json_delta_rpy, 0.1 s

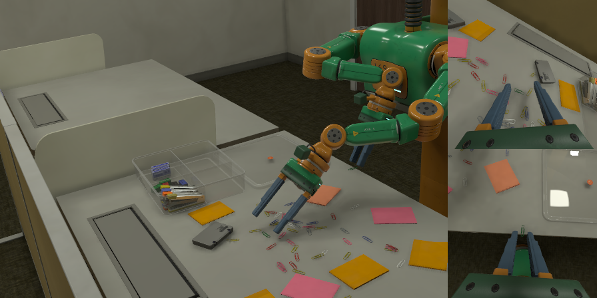R 273 47 22, 48 -2 -88, -3 -100 0, 20. L 631 189 38, 78 1 -63, 34 -85 40, 50. Camera 1131 1105 668, -38 -84 -40, -89 45 -10

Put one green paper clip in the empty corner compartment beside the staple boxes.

{"right": {"position": {"x": 0.3, "y": 0.2, "z": -1.8}, "rotation": {"roll": 0.0, "pitch": 0.0, "yaw": -0.2}}}
